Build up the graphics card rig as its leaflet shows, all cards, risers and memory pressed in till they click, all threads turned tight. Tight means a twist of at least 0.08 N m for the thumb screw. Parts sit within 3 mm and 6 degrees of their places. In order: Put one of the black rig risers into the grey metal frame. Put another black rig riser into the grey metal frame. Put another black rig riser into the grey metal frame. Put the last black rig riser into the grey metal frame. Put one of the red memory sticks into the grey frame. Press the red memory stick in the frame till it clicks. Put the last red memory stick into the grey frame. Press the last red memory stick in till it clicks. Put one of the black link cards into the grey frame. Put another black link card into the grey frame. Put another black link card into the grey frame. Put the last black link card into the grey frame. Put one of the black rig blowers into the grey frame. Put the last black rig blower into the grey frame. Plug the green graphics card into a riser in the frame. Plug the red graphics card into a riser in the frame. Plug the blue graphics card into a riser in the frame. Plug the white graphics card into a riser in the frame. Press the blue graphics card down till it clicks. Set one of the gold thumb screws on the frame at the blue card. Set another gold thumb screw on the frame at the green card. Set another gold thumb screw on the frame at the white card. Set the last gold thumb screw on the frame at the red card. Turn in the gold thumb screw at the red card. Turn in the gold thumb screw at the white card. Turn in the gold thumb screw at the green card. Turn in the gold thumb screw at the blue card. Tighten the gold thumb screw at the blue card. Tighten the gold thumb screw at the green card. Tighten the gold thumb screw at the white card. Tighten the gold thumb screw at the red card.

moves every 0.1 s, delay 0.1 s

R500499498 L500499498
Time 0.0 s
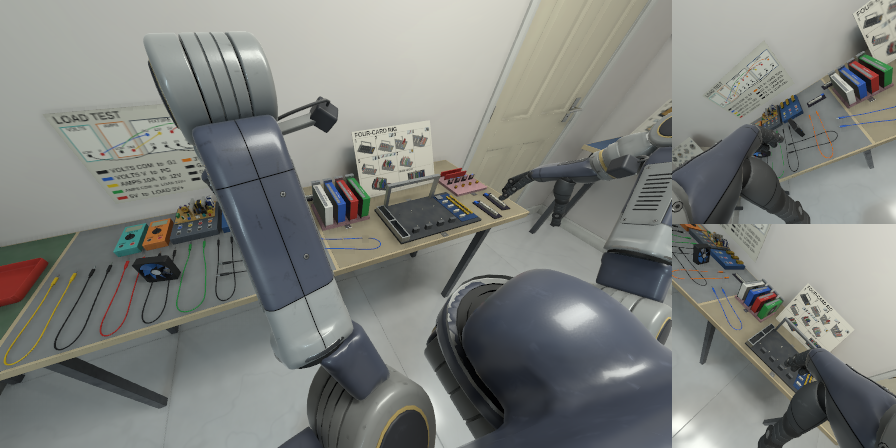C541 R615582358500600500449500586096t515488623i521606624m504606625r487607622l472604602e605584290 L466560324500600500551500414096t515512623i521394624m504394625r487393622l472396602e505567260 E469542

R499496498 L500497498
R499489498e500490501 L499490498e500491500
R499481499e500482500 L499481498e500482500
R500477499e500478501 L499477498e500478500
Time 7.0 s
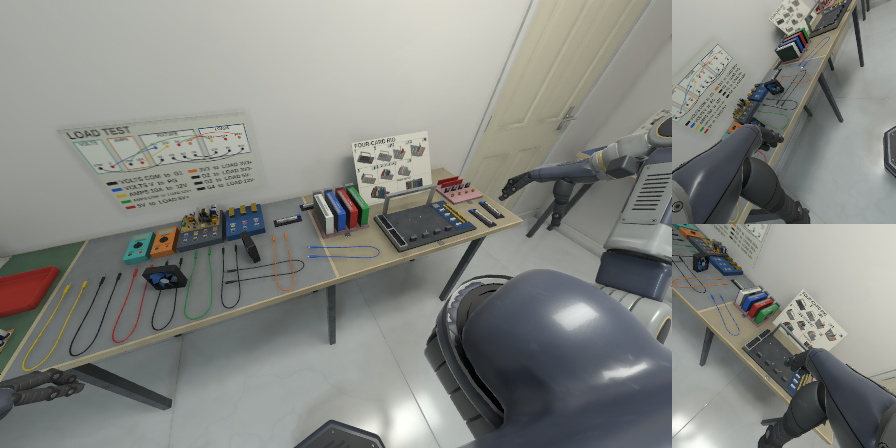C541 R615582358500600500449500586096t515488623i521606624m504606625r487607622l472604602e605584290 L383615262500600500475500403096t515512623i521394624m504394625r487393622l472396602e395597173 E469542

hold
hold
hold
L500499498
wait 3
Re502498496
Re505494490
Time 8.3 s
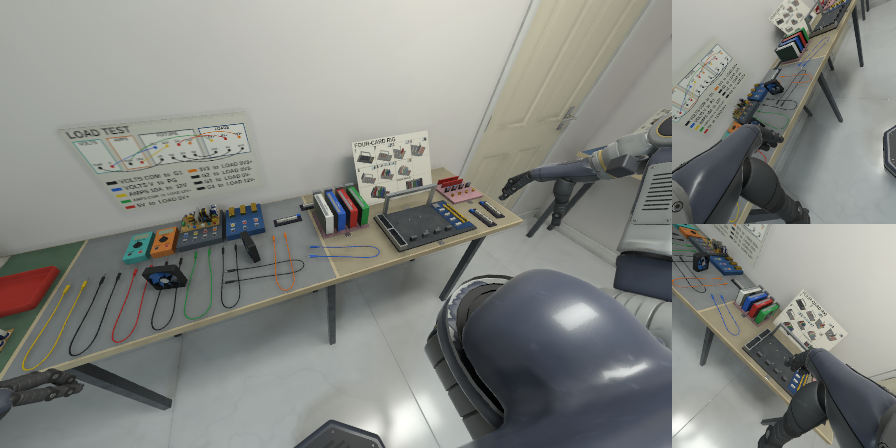C541 R615582358500600499449501586096t515488623i521606624m504606625r487607622l472604602e608580285 L383614262500600500475500403096t515512623i521394624m504394625r487393622l472396602e395597173 E469542

hold
hold
Lr500502501
Li501500500m501500500r500525500l501510505
Li502500500m502500500r501555484l504540505
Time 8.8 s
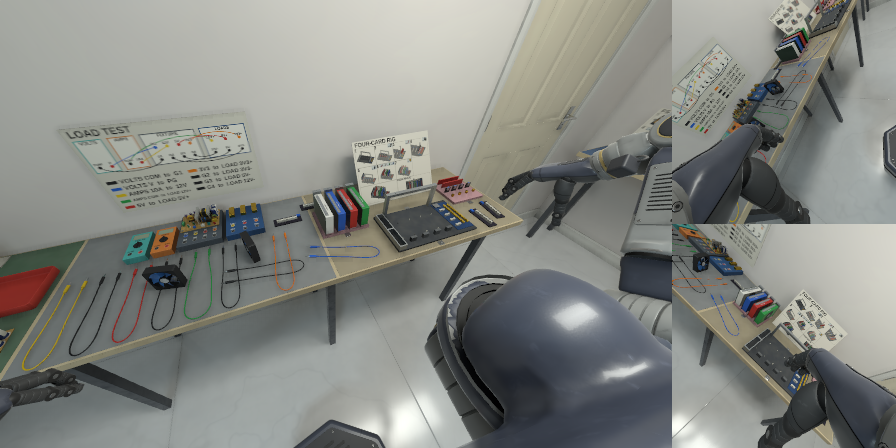C541 R615582358500600500449500586096t515488623i521606624m504606625r487607622l472604602e608580285 L383614262500600500475500403096t515512623i521394624m504394625r488395622l472396602e395597173 E469542

Lr502560458l507562484
Li502500500r502539446l506553457
Lr501514461l503526456
Lr501502483l500503472
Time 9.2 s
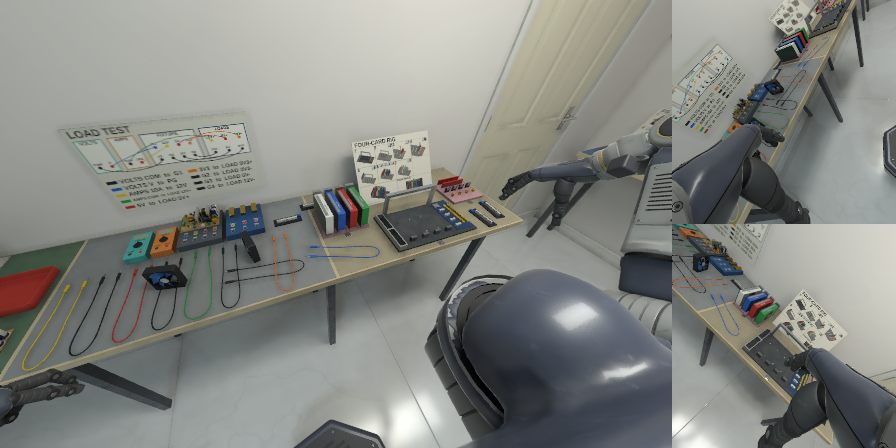C541 R615582358500600500449500586096t515488623i521606624m504606625r487607622l472604602e608580285 L383614262500600500475500403096t515512623i523395624m506394625r489459576l479462578e395597173 E469542

Ll500500492
Lr500500498l501500498
Rr500498500 Ll501500498
Ri501500500m501500500r500475500l501490505
Ri502500500m502500500r501445484l504460505
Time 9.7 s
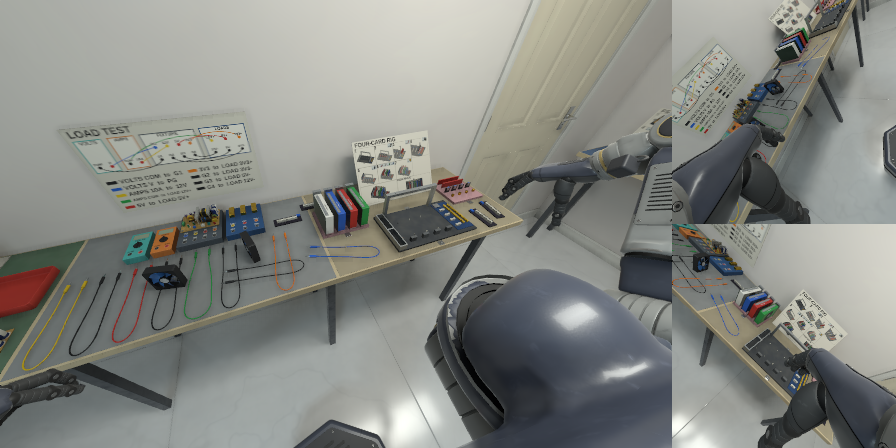C541 R615582358500600500449500586096t515488623i521606624m504606625r487606622l472604602e608580285 L383614262500600500475500403096t515512623i524395624m506394625r490460566l479462562e395597173 E469542

Rr502440459l507438484
Ri502500500r503461446l506447457
Rr502486464l503474456
Rl500497472
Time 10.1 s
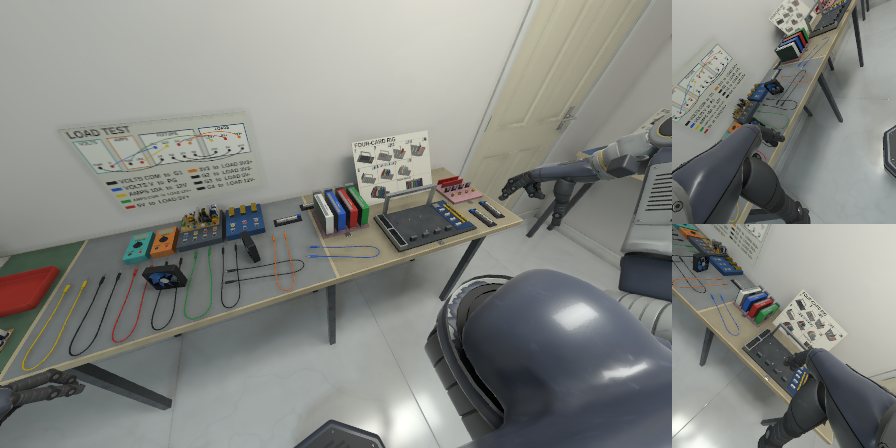C541 R615582358500600500449500586096t515488623i523605624m506606625r489541584l478542589e608580285 L383614262500600500475500403096t515512623i524395624m506394625r490460566l479461560e395597173 E469542

Rr500500498l500500493
Rr500500496l500501496 E503502
E521511
Rr500500498l501500498 E551525
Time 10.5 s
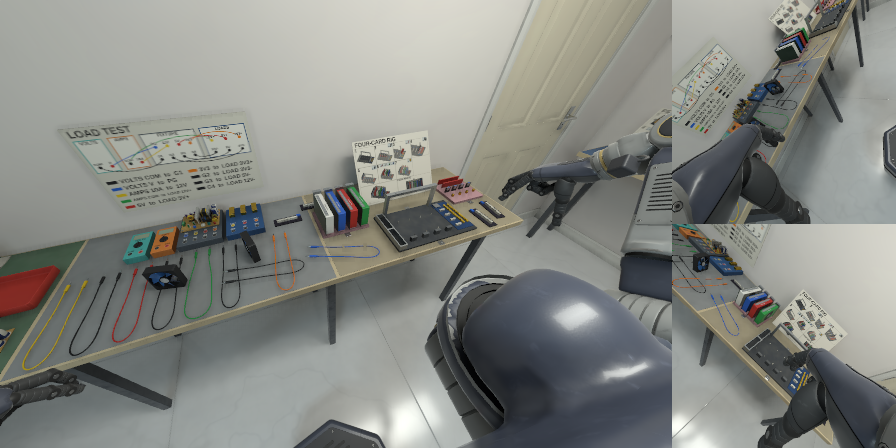C541 R615582358500600500449500586096t515488623i524605624m506606625r490540569l478538562e608580284 L383614263500600500475500403096t515512623i524395624m506394625r490460566l479461560e395597173 E469542

Rr500500499l501500499 E582540
E599549
E595547
E570535
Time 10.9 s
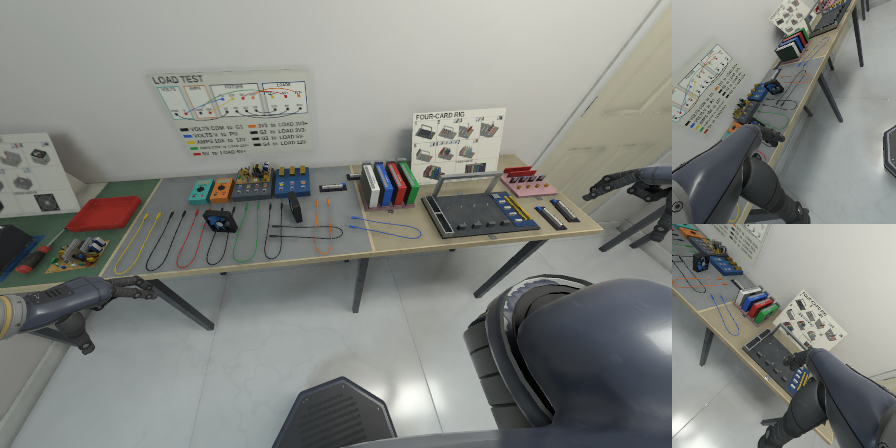C550 R647579321500600500476500597096t515488623i524605624m506606625r490540566l479539560e619577253 L397612296500600500448500414096t515512623i524395624m506394625r490460566l479461560e383594207 E486550

hold
hold
hold
hold
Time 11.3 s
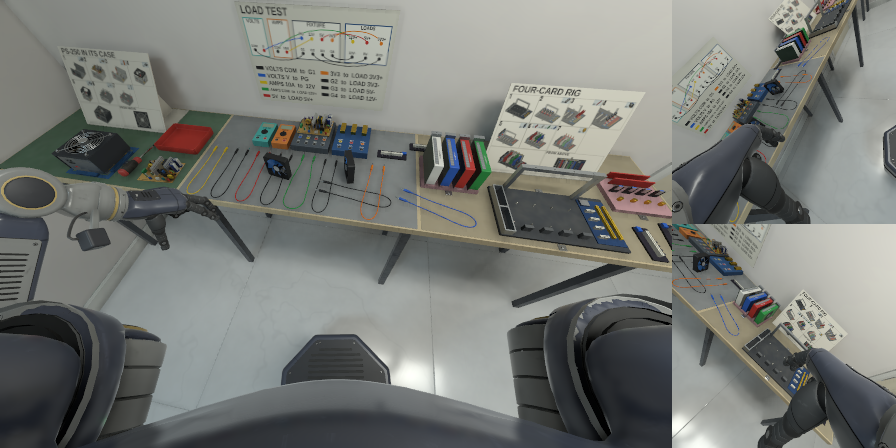C557 R664577285500600500500500600096t515488623i524605624m506606625r490540566l479539560e620575225 L415610320500600500430500429096t515512623i524395624m506394625r490460566l479461560e380592237 E500557

hold
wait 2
B502499499
B508495497
B517489494
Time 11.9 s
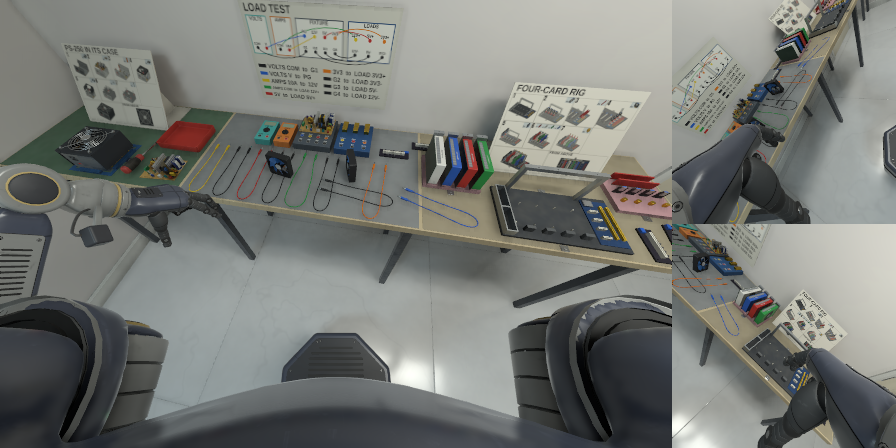C557 R664577284500600500500500600096t515488623i524605624m506606625r490540566l479539560e620575225 L415610320500600500429500429096t515512623i524395624m506394625r490460566l479461560e380592238 E500557

B525483491
B533477489
B540473487
B546469484
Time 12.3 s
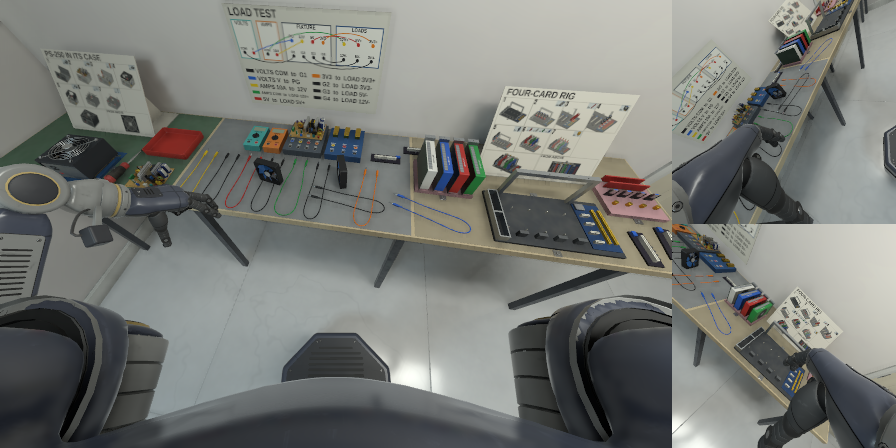C557 R664577284500600500500500600096t515488623i524605624m506606625r490540566l479539560e621575226 L416610321500600500429500429096t515512623i524395624m506394625r490460566l479461560e381593238 E500557

B550466482
B552464481
B554464481
B554463481
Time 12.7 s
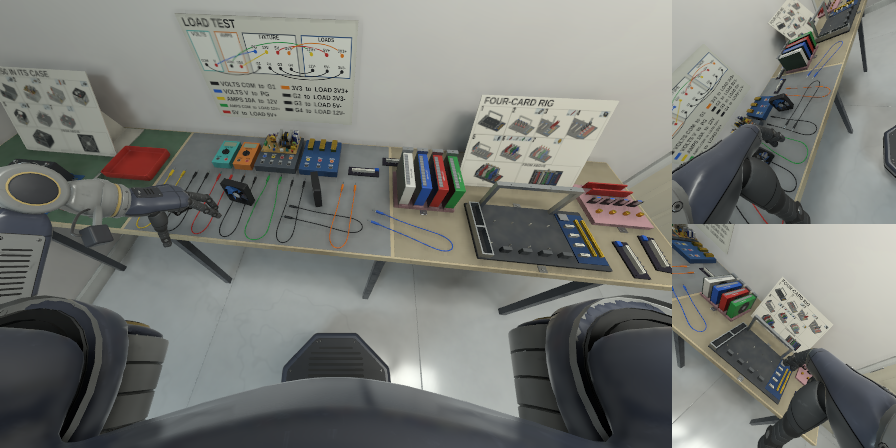C557 R664577284500600500500500600096t515488623i524605624m506606625r490540566l479539560e621575225 L415610320500600500429500429096t515512623i524395624m506394625r490460566l479461560e380592237 E500557

B553464481
B551466482
B547469484
B541472486
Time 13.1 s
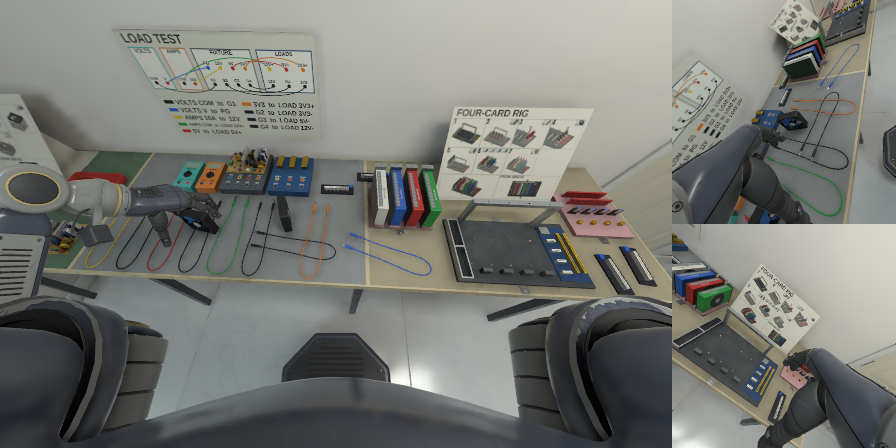C557 R664578284500600500500500600096t515488623i524605624m506606625r490540566l479539560e620575224 L415610320499600500429499429096t515512623i524395624m506394625r490460566l479461560e380592237 E500557

B535476488
B528481490
B520487493
B511493496
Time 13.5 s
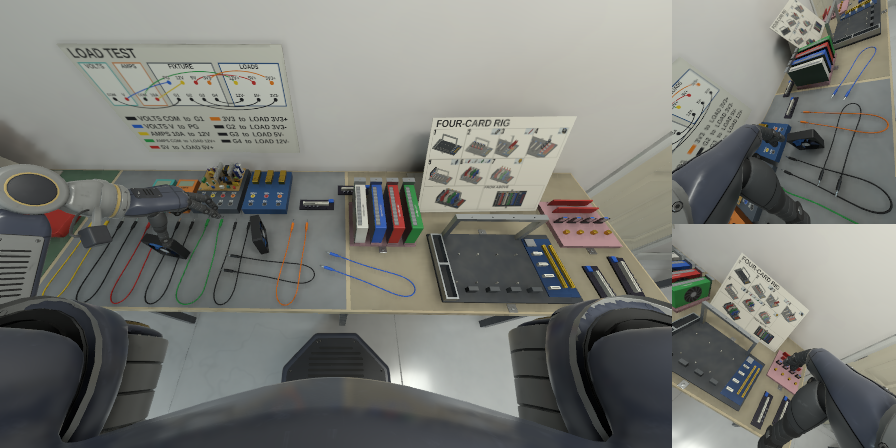C557 R664578283500600500500500600096t515488623i524605624m506606625r490540566l479539560e619575223 L415610320499600500429499429096t515512623i524395624m506394625r490460566l479461560e379592236 E500557

hold
hold
hold
hold
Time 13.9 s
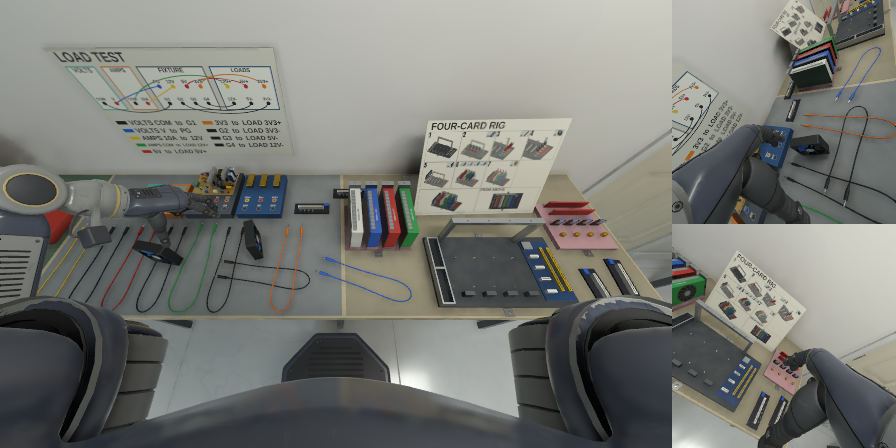C557 R664577283500600500500500600096t515488623i524605624m506606625r490540566l479539560e620575224 L415610320500600500429500429096t515512623i524395624m506394625r490460566l479461560e380593237 E500557

hold
hold
hold
hold
